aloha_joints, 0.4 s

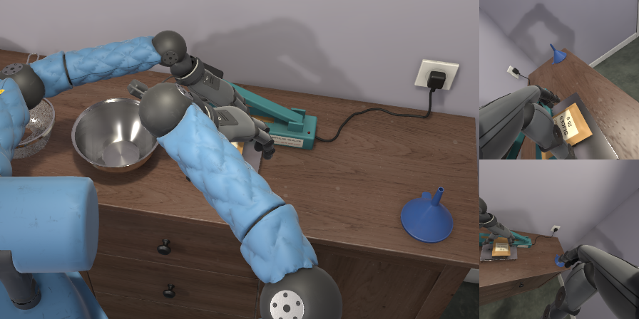R joints 136 6 -84 94 -87 96 -91, 428 61 429, 0 0 -100, 100 0 0, 96, tips 17 -13 122, 29 106 124, 6 107 125, -18 107 121. L joints 71 56 -60 85 86 -65 -18, 596 333 122, -5 2 -100, -76 65 5, 96, tips 17 13 122, 29 -106 123, 6 -107 124, -18 -107 121. Torso joints 326. Camera 45 -472 1303, 37 47 -80, 81 -58 3
[1.234, 0.976, -1.039, 1.479, 1.499, -1.127, -0.309, 1.00, 0.017, 0.013, 0.122, 0.029, -0.106, 0.123, 0.006, -0.107, 0.124, -0.018, -0.107, 0.121, 2.371, 0.097, -1.462, 1.643, -1.522, 1.682, -1.591, 1.00, 0.017, -0.013, 0.122, 0.029, 0.106, 0.124, 0.006, 0.107, 0.125, -0.018, 0.107, 0.121, 0.326]

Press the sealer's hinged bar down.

[1.398, 1.057, -1.020, 1.567, 1.464, -1.418, -0.060, 1.00, 0.017, 0.013, 0.122, 0.029, -0.106, 0.123, 0.006, -0.107, 0.124, -0.018, -0.106, 0.121, 2.370, 0.097, -1.462, 1.642, -1.523, 1.681, -1.592, 1.00, 0.017, -0.013, 0.122, 0.029, 0.106, 0.124, 0.006, 0.107, 0.125, -0.018, 0.107, 0.121, 0.326]
